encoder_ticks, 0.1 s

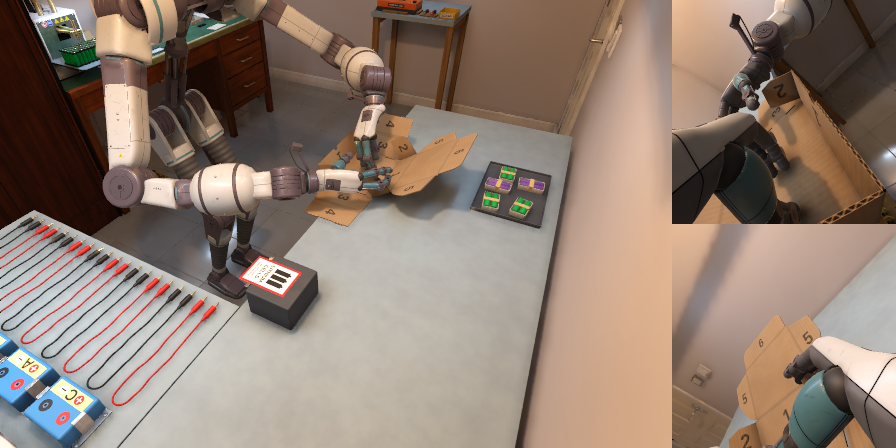R joints 33 33 -24 101 84 -23 40, 731 -88 931, 17 98 -12, 98 -18 -5, 117, tips 21 -11 153, 30 125 155, 6 128 155. L joints 64 38 -54 103 67 -59 -42, 692 42 865, 29 0 -96, -8 100 -3, 45, tips 21 -25 153, 30 -91 154, 5 -91 154. Torso joints 495. Base. Camera 1125 -1014 1582, -36 66 -66, 88 47 -1
2428,2424,1780,3195,3007,1789,2498,117,21,-11,153,30,125,155,6,128,155,2778,2477,1429,3219,2809,1375,1568,45,21,-25,153,30,-91,154,5,-91,154,495,0,0,2048

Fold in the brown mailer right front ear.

2406,2438,1787,3221,3048,1789,2455,117,21,-11,153,30,126,155,5,127,155,2779,2471,1421,3212,2792,1371,1574,50,21,-25,153,30,-101,156,6,-91,154,494,0,0,2048
